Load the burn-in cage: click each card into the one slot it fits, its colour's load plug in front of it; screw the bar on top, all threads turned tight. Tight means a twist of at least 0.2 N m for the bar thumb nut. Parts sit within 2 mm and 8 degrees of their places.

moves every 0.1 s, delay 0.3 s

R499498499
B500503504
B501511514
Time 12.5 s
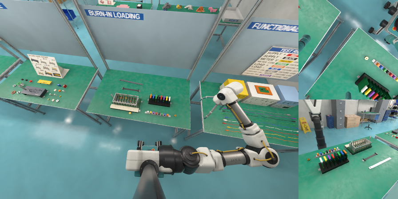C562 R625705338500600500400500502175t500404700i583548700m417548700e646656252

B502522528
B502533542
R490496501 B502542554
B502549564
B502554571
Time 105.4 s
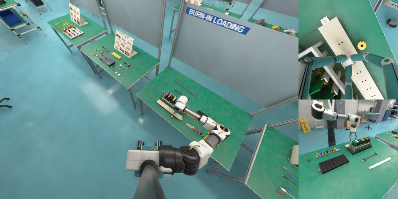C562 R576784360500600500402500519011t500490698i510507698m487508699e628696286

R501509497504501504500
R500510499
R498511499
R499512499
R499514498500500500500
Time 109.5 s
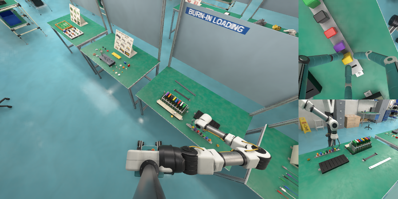C562 R622793319500600500402500519025t500481699i516510700m484510700e645665249

Rt500504500i495497500m505497500
Rt500501500i498499499m502498499
Rt500508497i489494495m512493495
Rt500516493i479488490m521488490
Rt500522491i473485487m527484486
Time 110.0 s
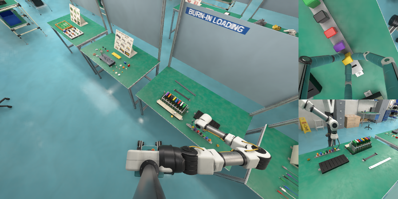C562 R622793319500600500402500519016t500485700i513507700m488507700e646665249

R499497499i474485487m527483486
R499488499i474484487m527482486
R498477500t500520492m528482486
R496462501t500521492i473484487m528482485
R492454504m529481485
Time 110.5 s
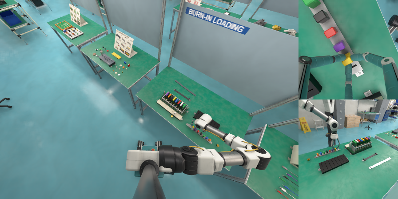C562 R622792319500600500402500519011t500487698i510506698m490507699e645664249

R482458514
R469469525
R454484539
R444492549e493548543
R438497554e487554553
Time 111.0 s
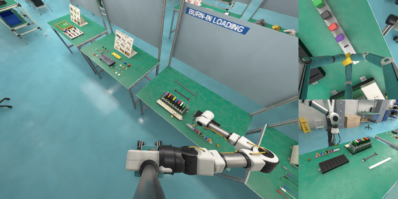C562 R617776324500600500402500519011t500487698i510506698m490507699e646660248

R436498556
R435499555
R435499555
R435498556m528480485
R436498555
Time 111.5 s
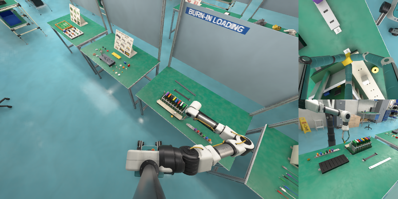C562 R592775346500600500402500519011t500487698i510506698m490507699e639683270

R438498553
R443500548
R454509538
R467518527
R482524514
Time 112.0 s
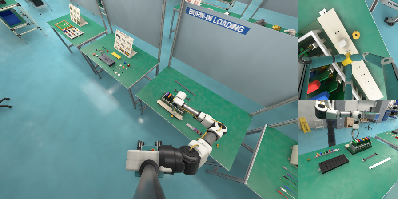C562 R565775369500600499402500519011t500487698i510506698m490506699e620698296

R492523506
R497516501
hold
Rm529479484
hold
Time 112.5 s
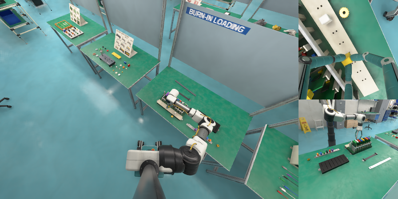C562 R557784376500600499402500519011t500487698i510506698m490506699e612704303

hold
R499503497503501501500
R499508497505503501500e507501491
R499512496
R499512498
R499513499
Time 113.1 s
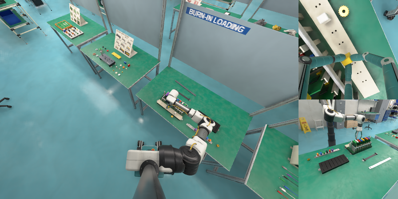C562 R557785376500600501402499520011t500487698i510506698m490506699e613704301

R499515498
R500514498
hold
Rt500522491i472484486m529483485
hold
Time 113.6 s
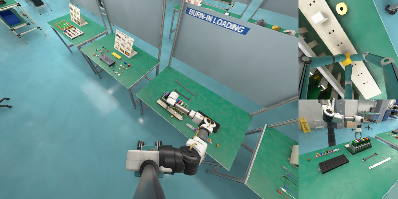C562 R557789377499600505402498522011t500487698i509506698m490506699e613706301

hold
R500503498t500516495i479487491m522486490
R500499498t500505498i493496497m508495497
R499498498t500499500i501500500m499500500
Rt500499500i501500500m499500500
R499498498t500499500i501501500m499501500
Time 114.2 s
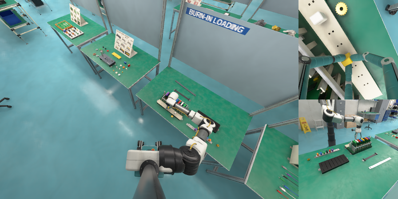C562 R557789377499600505402498522011t500487697i510506698m490507699e613706301

R499496498
R499488499
R500478498
R506468493
R514464486t500499500i502501500m498500500
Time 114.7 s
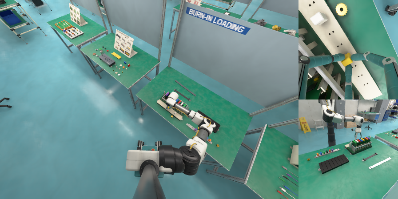C562 R557789376499600504402498522017t500485698i512507698m487509699e613705300

R528471474t500499501i503501501m497501500
R540483463499499500500t500498501i503501501
R551493453t500498501i503501501m498501500
R557497448498499500500t500498501
R560498446
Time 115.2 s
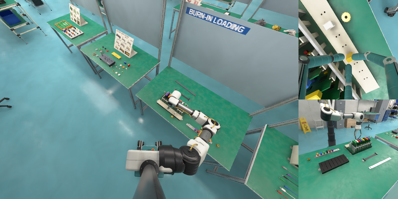C562 R563777370499600505402498522020t500484698i514508699m485509699e623699293

R561498445
R560499444498500500500
R560499444
R560498445498499499500
R560498445
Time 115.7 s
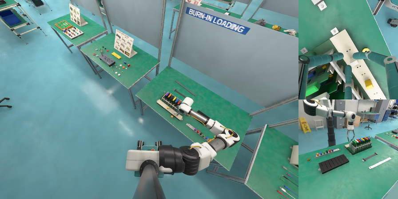C562 R588776349499600503402499521024t500481699i516509699m484510699e640684269

R559498446
R557500447499499500500
R549507455
R539516464499500500500
R525529477
